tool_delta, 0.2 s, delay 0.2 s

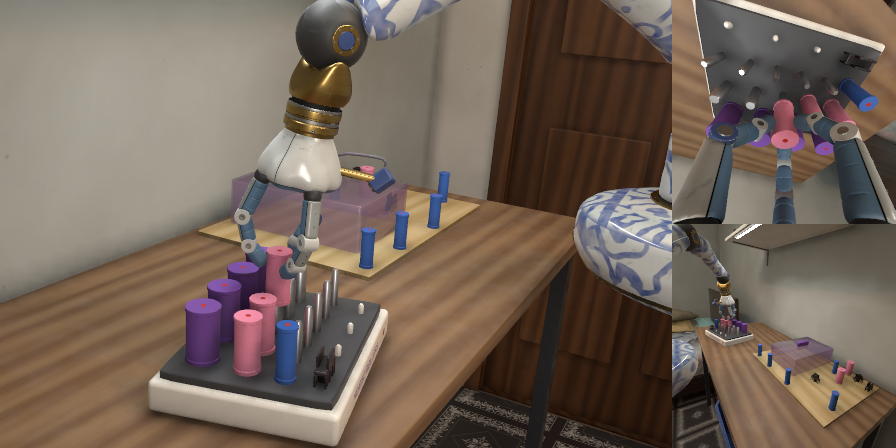R -46 306 793, -18 98 -2, -51 -11 -85, 24, tips 0 -19 146, 19 10 146, -17 10 146. Base. Camera 445, 2 31 95, 100 -6 0

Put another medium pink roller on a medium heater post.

R505497536500500500485t500511495i488491494m510494496 B500500500
